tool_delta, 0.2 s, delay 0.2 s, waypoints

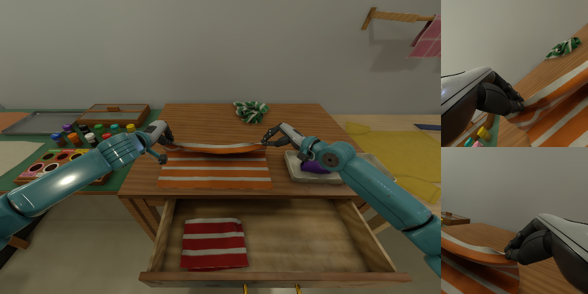R 163 381 453, -65 69 33, -7 -49 87, 0, tips 14 40 125, 22 46 124, 8 50 126. L -186 380 456, 12 87 47, -9 49 -87, 0, tips 15 -42 125, 22 -51 126, 6 -47 124. Base. Head 0 42. Camera 1308, 0 67 74, 100 0 0

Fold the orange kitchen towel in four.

R497458509495500496500t505532485i497482491m497489494 L503542510506500500500t504467484i497523489m499507495 B500499500 E500502
